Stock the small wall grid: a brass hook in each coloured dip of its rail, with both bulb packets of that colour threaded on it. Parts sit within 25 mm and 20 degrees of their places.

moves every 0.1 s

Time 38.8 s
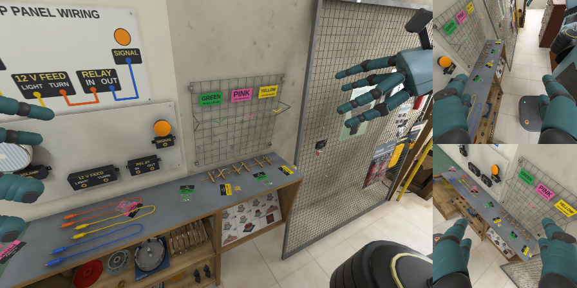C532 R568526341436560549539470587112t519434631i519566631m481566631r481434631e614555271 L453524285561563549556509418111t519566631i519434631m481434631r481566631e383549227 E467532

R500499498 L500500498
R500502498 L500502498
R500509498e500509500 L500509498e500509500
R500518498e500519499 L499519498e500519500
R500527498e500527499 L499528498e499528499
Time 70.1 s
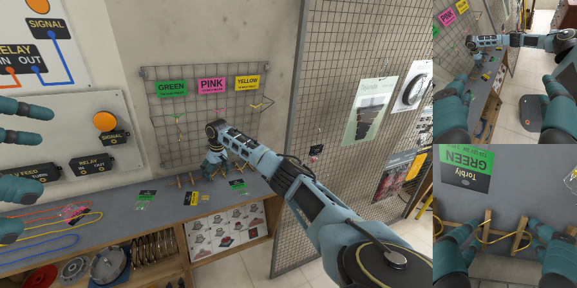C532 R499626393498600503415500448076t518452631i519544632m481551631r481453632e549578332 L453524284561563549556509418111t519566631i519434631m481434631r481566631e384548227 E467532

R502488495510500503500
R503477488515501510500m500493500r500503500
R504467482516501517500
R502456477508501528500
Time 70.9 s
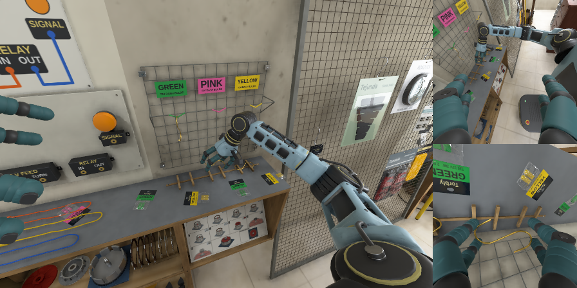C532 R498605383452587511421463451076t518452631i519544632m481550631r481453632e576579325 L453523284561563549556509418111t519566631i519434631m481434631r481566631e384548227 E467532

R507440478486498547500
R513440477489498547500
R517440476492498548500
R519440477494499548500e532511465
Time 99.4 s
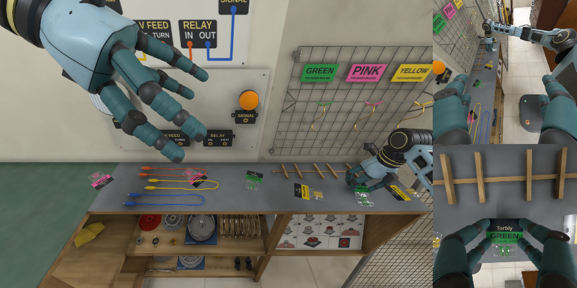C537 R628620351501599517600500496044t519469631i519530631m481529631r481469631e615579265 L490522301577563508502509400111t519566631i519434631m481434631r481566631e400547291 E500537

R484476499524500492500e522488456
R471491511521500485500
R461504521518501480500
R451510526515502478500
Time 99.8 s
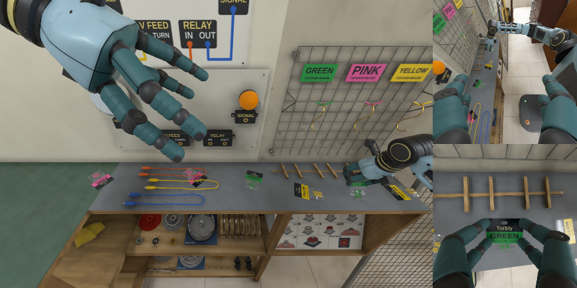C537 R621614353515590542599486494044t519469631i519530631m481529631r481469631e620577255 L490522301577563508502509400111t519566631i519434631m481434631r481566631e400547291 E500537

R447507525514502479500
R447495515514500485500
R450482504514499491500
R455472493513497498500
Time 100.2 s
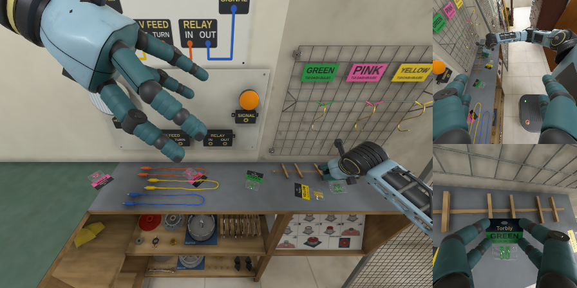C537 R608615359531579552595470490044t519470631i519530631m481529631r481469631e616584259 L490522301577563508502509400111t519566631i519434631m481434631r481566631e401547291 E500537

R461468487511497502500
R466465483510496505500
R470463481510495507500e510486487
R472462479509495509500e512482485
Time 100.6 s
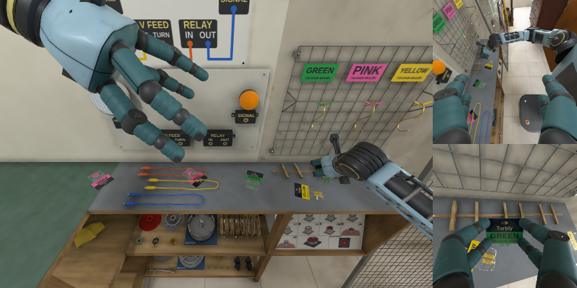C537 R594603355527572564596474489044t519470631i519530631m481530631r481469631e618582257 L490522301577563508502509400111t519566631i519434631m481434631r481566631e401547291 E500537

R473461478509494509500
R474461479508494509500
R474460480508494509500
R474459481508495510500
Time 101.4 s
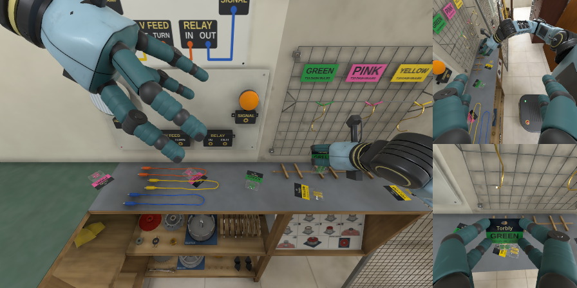C537 R577578345506561579600494497044t519470631i519530631m481530631r481469631e623573250 L490522301577563508502509400111t519566631i519434631m481434631r481566631e400547291 E500537

R486473502505497505500
R491481506503498503500
R495487507
hold
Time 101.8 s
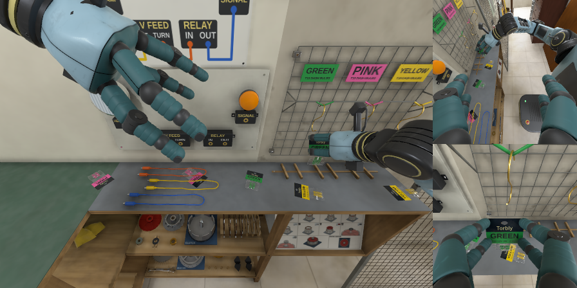C537 R573571346501558582600499500044t519470631i519530631m481530631r481469631e621575254 L490522301577563508502509400111t519566631i519434631m481434631r481566631e400547291 E500537

hold
hold
R499499499
hold
hold
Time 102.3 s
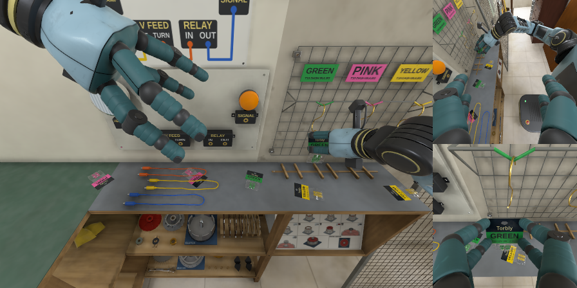C537 R573570347501557582600499500044t519470631i519530631m481530631r481469631e621575255 L490522301577563508502509400111t519566631i519434631m481434631r481566631e400547291 E500537

R500498502
R500497504499500501500
R501495509
R501494513498500501500
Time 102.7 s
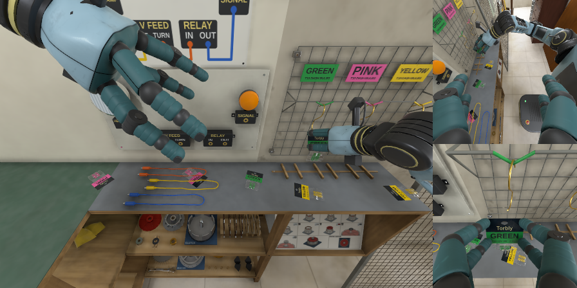C537 R573569349500558581600500500044t519470631i519530631m481530631r481469631e620576257 L490522301577563508502509400111t519566631i519434631m481434631r481566631e400547291 E500537

R502495517498500500500
R502498518498500500500
R503504517500500500500
R505509515503500500500
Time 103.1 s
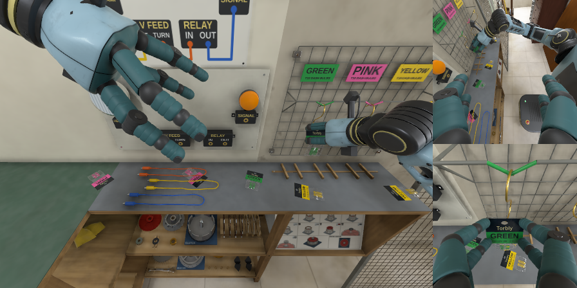C537 R574569355500560580600500500044t519470631i519530631m481530631r481469631e617577262 L490522301577563508502509400111t519566631i519434631m481434631r481566631e401547291 E500537

R507512513506500500500
R509512510508500500500e506501484
R508510508509500500500
R505509507509500500500
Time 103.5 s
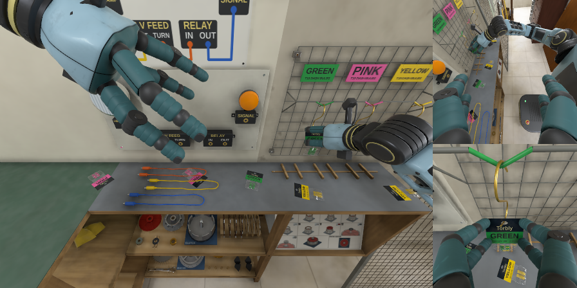C537 R577573359500553585600500500044t519470631i519530631m481530631r481469631e618578259 L490522301577563508502509400111t519566631i519434631m481434631r481566631e400547291 E500537

R502507505508500500500
R500505504506500500500
R499503502504500500500
hold
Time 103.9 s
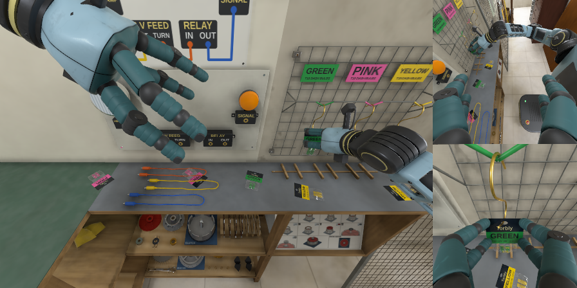C537 R577575361500547588600500500044t519470631i519530631m481530631r481469631e619579256 L490522301577563508502509400111t519566631i519434631m481434631r481566631e400547291 E500537

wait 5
Rt500504500i500493499m500492499r500508499
Rt500496500i500503500m500503500r500498500
Rt500490500i500510500m500511500r500490500
Rt500489500i500512500m500512500r500489500
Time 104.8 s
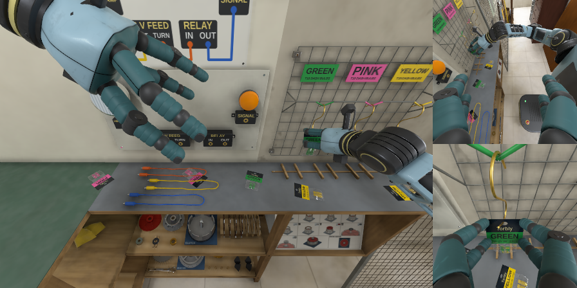C537 R577575361500547588600500500050t519466631i519532631m481532631r481468631e619579256 L490522301577563508502509400111t519566631i519434631m481434631r481566631e400547291 E500537

hold
Rt500497500i500505500r500496500
hold
hold
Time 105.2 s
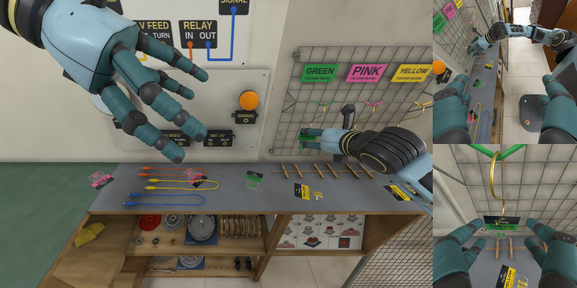C537 R577575361500547588600500500066t519459631i519541631m481541631r481459631e619579256 L490522301577563508502509400111t519566631i519434631m481434631r481566631e400547291 E500537

R500499498
hold
hold
hold
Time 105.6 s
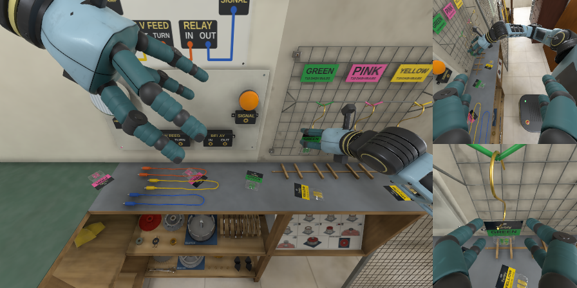C537 R577575360500547588600500500066t519459631i519541631m481541631r481459631e619579256 L490522301577563508502509400111t519566631i519434631m481434631r481566631e400547291 E500537

hold
hold
hold
hold
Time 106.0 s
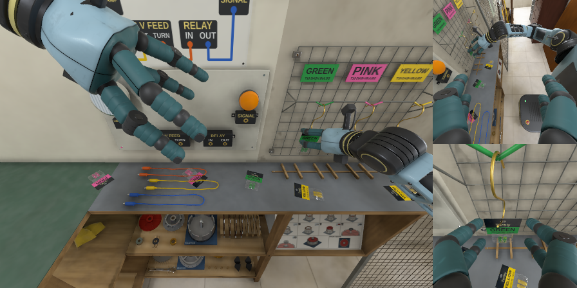C537 R577575360500547588600500500066t519459631i519541631m481541631r481459631e619579256 L490522301577563508502509400111t519566631i519434631m481434631r481566631e400547291 E500537

hold
hold
hold
hold
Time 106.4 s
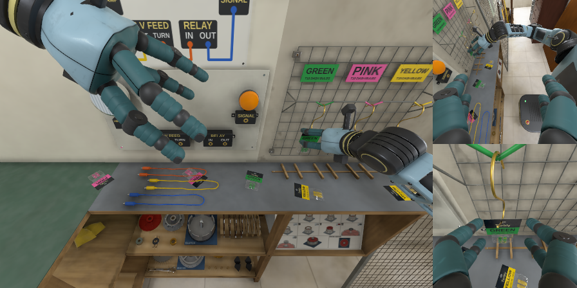C537 R577575360500547588600500500066t519459631i519541631m481541631r481459631e619579256 L490522301577563508502509400111t519566631i519434631m481434631r481566631e400547291 E500537

hold
hold
hold
R499496490
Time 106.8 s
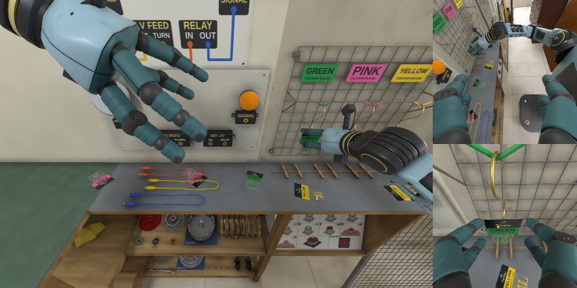C537 R577575360500547588600500500066t519459631i519541631m481541631r481459631e619579256 L490522301577563508502509400111t519566631i519434631m481434631r481566631e400547291 E500537

R497495482498500501500
R490503471493503505500
R482517467487505509500
R471536473480509512500
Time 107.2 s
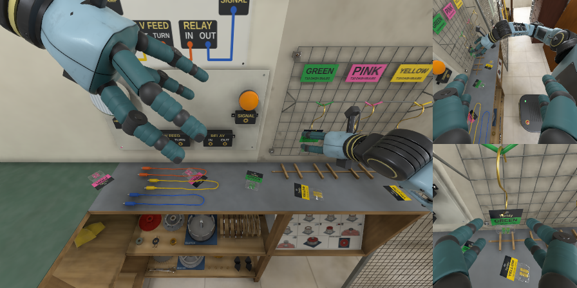C537 R575576353500552586600505497066t519459631i519541631m481541631r481459631e621577253 L490522301577563508502509400111t519566631i519434631m481434631r481566631e400547291 E500537

R460551485475511513500
R449556500471513510500
R439554511469512506500
R432546519469510501500
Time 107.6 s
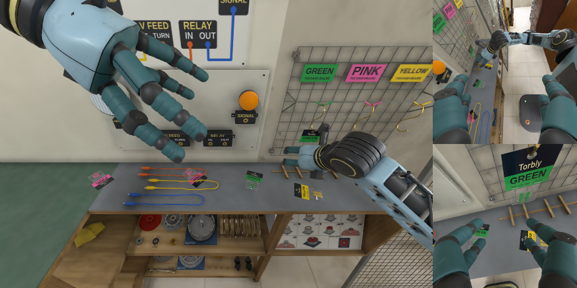C537 R561593351502575567597514481066t519459631i519541631m481541631r481459631e609588268 L490522301577563508502509400111t519566631i519434631m481434631r481566631e400547291 E500537

R430540524470508498500
R436535528473506496500
R447533530478505496500
R465528528485503497500e451488532
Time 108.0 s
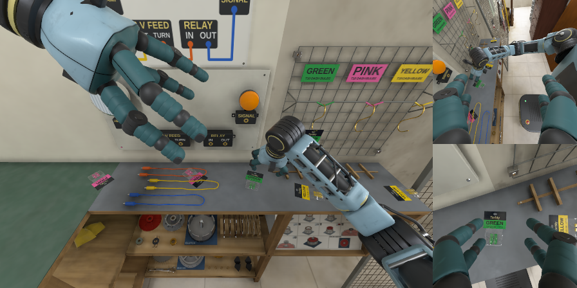C537 R542606359509591539595504470066t519459631i519541631m481541631r481459631e585590289 L490522301577563508502509400111t519566631i519434631m481434631r481566631e401547291 E500537

R480522524492502498500
R492513516
hold
hold
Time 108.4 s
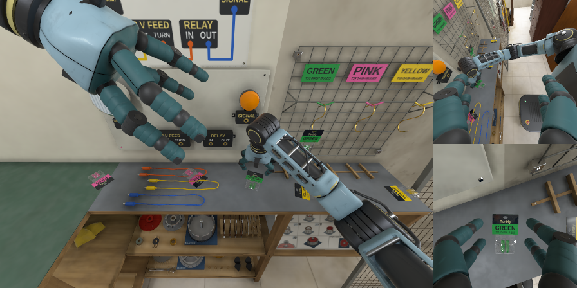C537 R536612365512594532595499468066t519459631i519541631m481541631r481459631e577587294 L490522301577563508502509400111t519566631i519434631m481434631r481566631e401547291 E500537

hold
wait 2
R501500499
hold
R502500499
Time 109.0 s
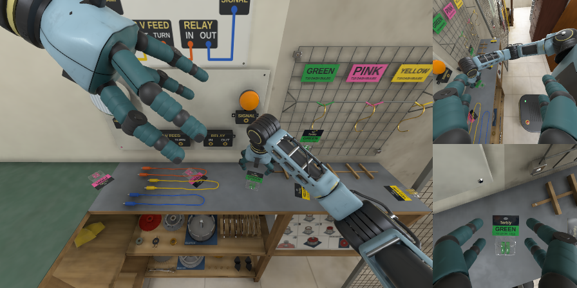C537 R536612366511594533595500468066t519459631i519541631m481541631r481459631e577587294 L490522301577563508502509400111t519566631i519434631m481434631r481566631e401547291 E500537

hold
hold
hold
hold
R501504500
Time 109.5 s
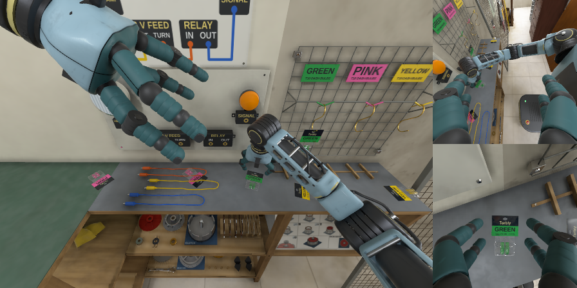C537 R537612366511594533595500468066t519459631i519541631m481541631r481459631e578587294 L490522301577563508502509400111t519566631i519434631m481434631r481566631e401547291 E500537

R501509502
R502516504500501500500
R502521505
R502522504500501501500
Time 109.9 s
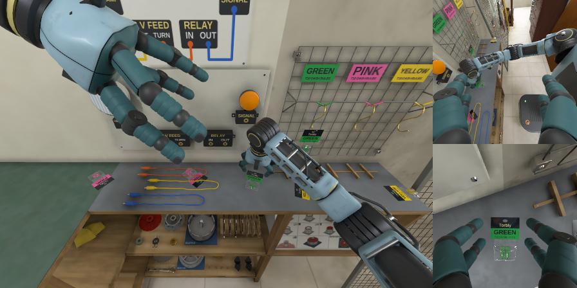C537 R537616367511594532595500468066t519459631i519541631m481541631r481459631e577589293 L490522301577563508502509400111t519566631i519434631m481434631r481566631e401547291 E500537

R502521503500501500500
R501517501
R500513500
R500508500
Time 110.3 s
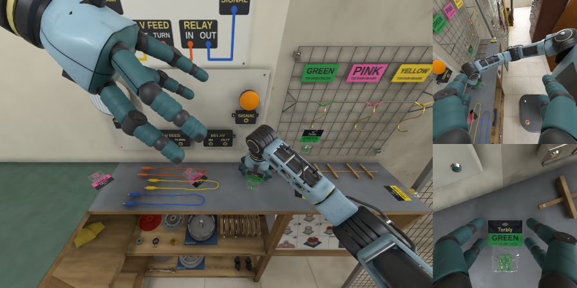C537 R537623368512594532594500467066t519459631i519541631m481541631r481459631e577591292 L490522301577563508502509400111t519566631i519434631m481434631r481566631e401547291 E500537

hold
hold
Rt500506500i500494500m500494500r500506500
Rt500512500i500488500m500488500r500512500
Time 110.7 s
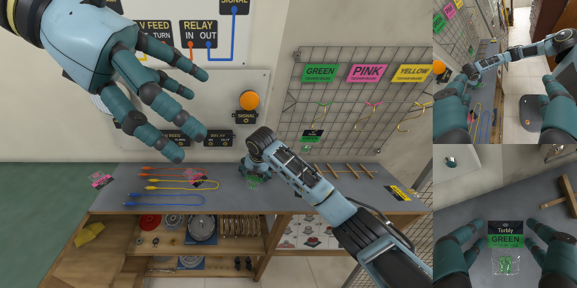C537 R537624368511594532594500467066t519459631i519541631m481541631r481459631e576591292 L490522301577563508502509400111t519566631i519434631m481434631r481566631e401547291 E500537

Rt500512500i500488500m500488500
R501500499t500502500i500497500m500497500r500504500
R501500499500500500500t500505499i500491499m500491499r500510499
Rt500509498i500486497m500486497r500515497
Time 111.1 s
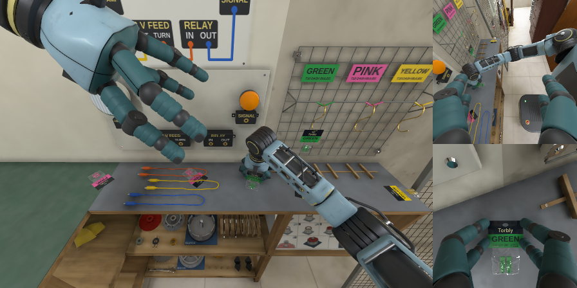C537 R537624368511594532594500467046t519469631i519531631m481531631r481467631e577591292 L490522301577563508502509400111t519566631i519434631m481434631r481566631e401547291 E500537

Ri500485497m500485497r500516497
Rt500507499
Rt500495501i500507502m500499500r500503500
Rt500494502r500504500
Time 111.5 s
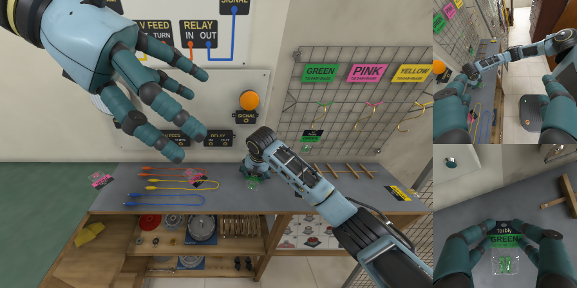C537 R537624368511594532594500467023t519478629i519517628m481529631r481469631e577591292 L490522301577563508502509400111t519566631i519434631m481434631r481566631e401547291 E500537

Rm500498500
Ri500505501r500505500
hold
Rm500497500r500506500
hold
R501500497m500496500r500507499
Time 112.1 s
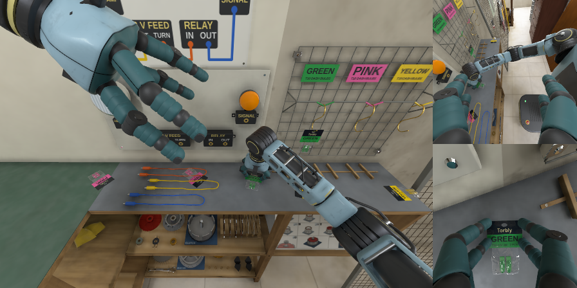C537 R537624368511594532594500467040t519472631i519528631m481530631r481470632e577591292 L490522301577563508502509400111t519566631i519434631m481434631r481566631e401547291 E500537

R501501494r500507499
R501501488m500495500r500507499
R501501482r500507499
R501501479m500494500r500508499
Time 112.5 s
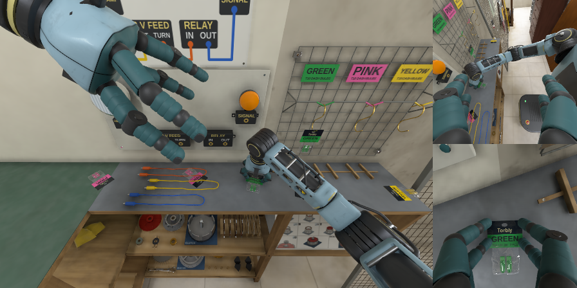C537 R538624366511594532594500467040t519472631i519528631m481530632r481470632e578592291 L490522301577563508502509400111t519566631i519434631m481434631r481566631e401547291 E500537

R501501480
R501501484497501501500t500491500i500509500m500503500r500498500
R500501490493501502500m500505499r500496499e500498502
R499502495488500504500m500506499r500495499e495493507
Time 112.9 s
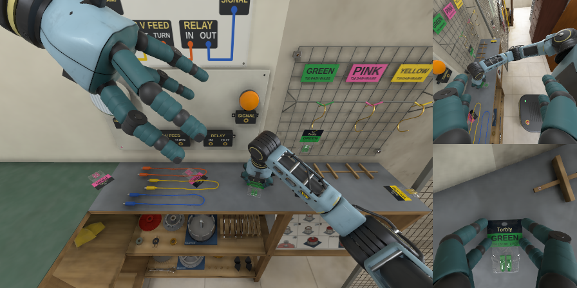C537 R538624360510595529594500466054t519465631i519534631m481532631r481469631e580594289 L490522301577563508502509400111t519566631i519434631m481434631r481566631e401547291 E500537

R499502497485500505500m500506499r500494499
R500502498483500506500m500505500r500494500
R500503498483500507500m500503500r500495500
R500503499485500506500m500501500r500496500
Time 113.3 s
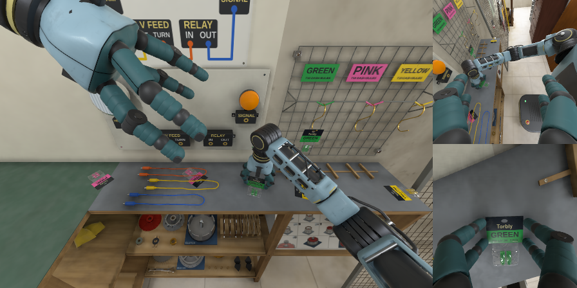C537 R537625360504599510594500466057t519463631i519536631m481537631r481463631e577591292 L490522301577563508502509400111t519566631i519434631m481434631r481566631e401547291 E500537

R500503499487500505500
R500503499491500503500
R500502499495500502500m500499500
Rr500500501
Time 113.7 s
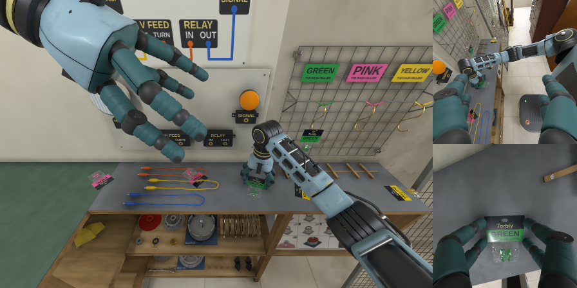C537 R537625359500600501594500467057t519463631i519536631m481538631r481462630e574589294 L490522301577563508502509400111t519566631i519434631m481434631r481566631e401547291 E500537

Rr500501501
Rt500505500i500495500m500490500r500511500
Rr500511500
Rm500495500
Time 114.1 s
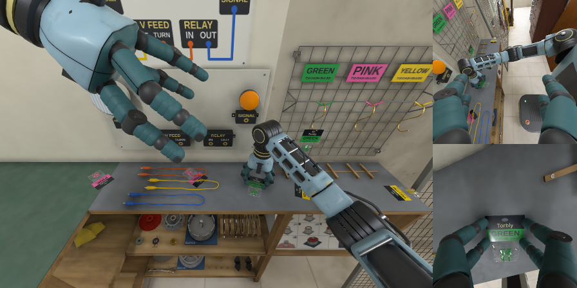C537 R537625359500600500594500467050t519467631i519534631m481531631r481469631e574588294 L490522301577563508502509400111t519566631i519434631m481434631r481566631e401547291 E500537

Rt500505500i500495500m500495500r500505500
Rt500505500i500495500r500503500
Ri500495500r500503500
Rt500502499i500497499r500504499
Rt500505498i500493498m500491498r500509498
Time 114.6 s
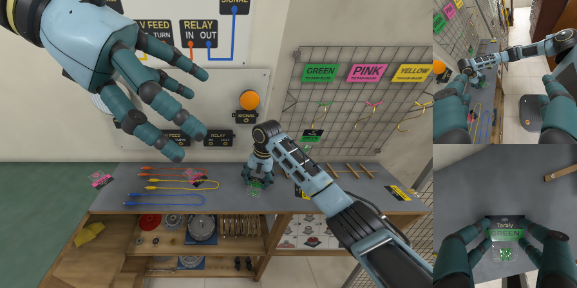C537 R537625359500600500594500467044t519470631i519530631m481531631r481470631e574588294 L490522301577563508502509400111t519566631i519434631m481434631r481566631e401547291 E500537

Rt500509498i500487497m500486497r500514497
Rm500485497r500515497
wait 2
R501497498503500500500
R501492497506500500500
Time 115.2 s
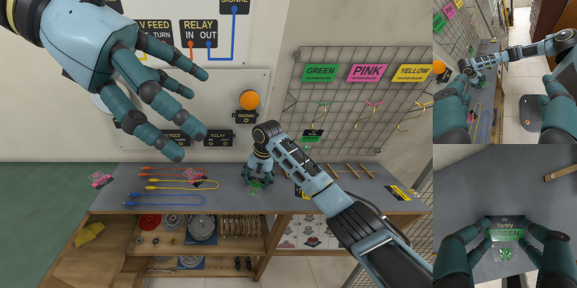C537 R537625359500600501594500467044t519470631i519530631m481531631r481470631e574588294 L490522301577563508502509400111t519566631i519434631m481434631r481566631e401547291 E500537

R501484495512500500500
R501476492516500500500
R502468488522500500500
R503461485525499501500
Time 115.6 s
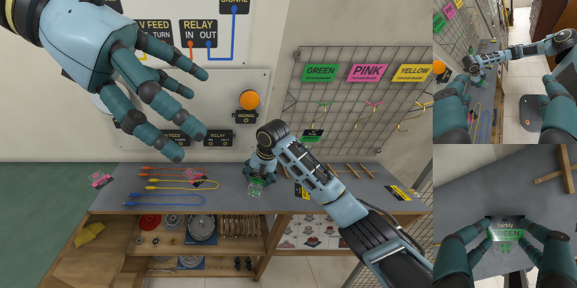C537 R537617357500598520594507467044t519470631i519530631m481531631r481471631e580591291 L490522301577563508502509400111t519566631i519434631m481434631r481566631e401547291 E500537

R508456485525498504500
R513453486522496508500e535501479
R519453489518494510500
R522454491515492512500
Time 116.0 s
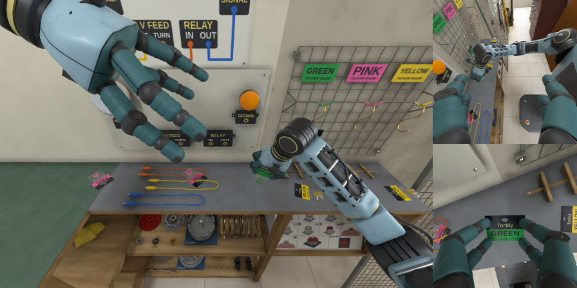C537 R541603354491590543594522475044t519470631i519530631m481531631r481471631e590593284 L490522301577563508502509400111t519566631i519434631m481434631r481566631e401547291 E500537

R525455493513491513500
R527455493513491513500
R529456493513491511500
R530457492513491509500
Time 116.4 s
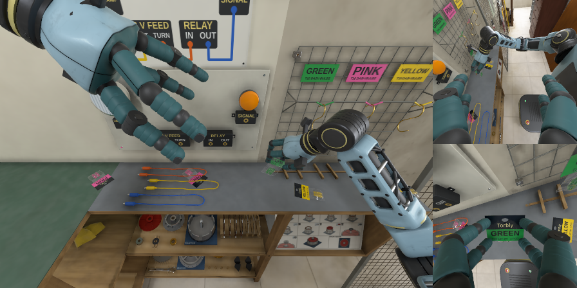C537 R548590352476582553592536487044t519470631i519530631m481531631r481471631e600592277 L490522301577563508502509400111t519566631i519434631m481434631r481566631e400547291 E500537

R531460490514492505500
R533463488516494500500
R535469484517497492500
R536475481518500484500
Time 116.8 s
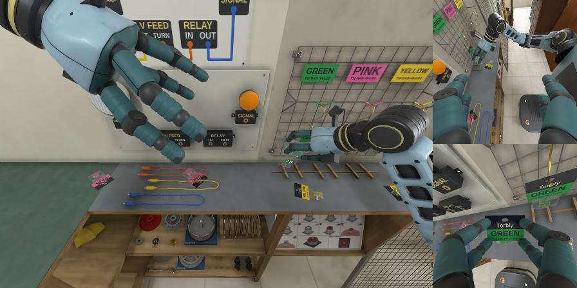C537 R560577349471570565593537501044t519470631i519530631m481531631r481471631e608590268 L490522301577563508502509400111t519566631i519434631m481434631r481566631e400547291 E500537

R536481480519502476500
R534485482519504472500e526484465
R529487491516505473500
R522488501512504478500
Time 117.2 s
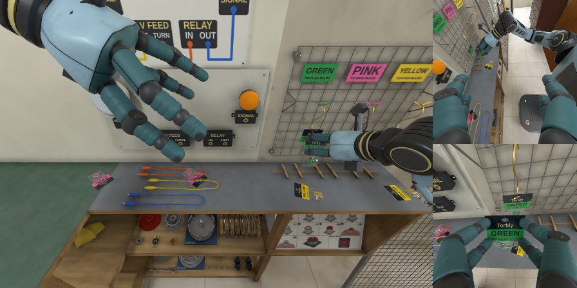C537 R571572345493561579600509502044t519470631i519530631m481531631r481471631e616586258 L490522301577563508502509400111t519566631i519434631m481434631r481566631e400547291 E500537

R514489508507503486500
R507492510
R503495507502501497500
hold
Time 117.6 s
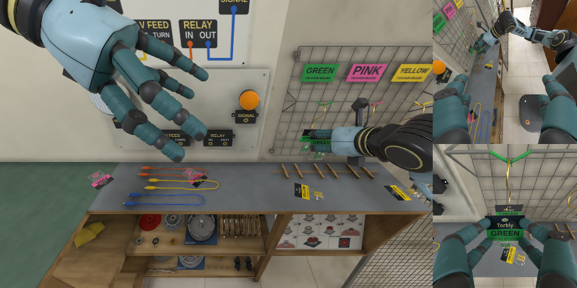C537 R574569348500557582600500500044t519470631i519530631m481531631r481471631e617583258 L490522301577563508502509400111t519566631i519434631m481434631r481566631e401547291 E500537

hold
hold
hold
R499499499
hold
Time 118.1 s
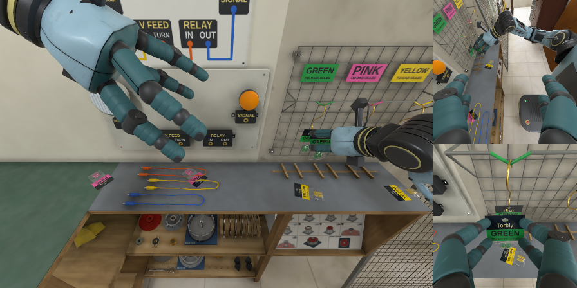C537 R574569348500557582600500500044t519470631i519530631m481531631r481471631e617583258 L490522301577563508502509400111t519566631i519434631m481434631r481566631e400547291 E500537

hold
R499498501499500500500
R499498504
R499497508498501501500
